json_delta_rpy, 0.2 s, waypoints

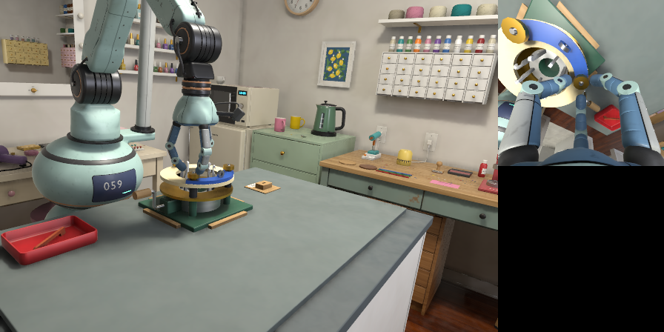R 499 -56 141, 1 0 -100, 22 -98 0, 33, tips 0 -25 147, 21 12 146, -21 12 146. Base. Camera 1036 -553 334, -59 76 -25, 78 63 7

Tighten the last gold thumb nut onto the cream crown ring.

{"arm": {"position": {"x": -0.1, "y": -0.1, "z": -12.2}, "thumb": {"thumb_x": 0.0, "thumb_y": 0.8, "thumb_z": 0.0}, "index": {"index_x": 0.2, "index_y": 0.0, "index_z": -0.1}, "middle": {"middle_x": -0.2, "middle_y": 0.0, "middle_z": 0.0}}, "base": {"forward": -0.1, "left": 0.0, "turn_left": 0.0}}
